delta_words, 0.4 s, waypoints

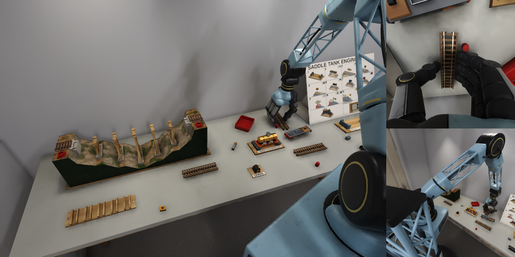R 424 708 899, 0 100 0, -99 0 -10, 32, tips 0 -35 175, 30 20 178, 0 21 178, -30 21 178. Camera 731, -2 65 76, 100 4 0

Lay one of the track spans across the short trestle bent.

R left 9 up 75 near 4 cw 2 close 15t500507498i500496499m500496499r500497499
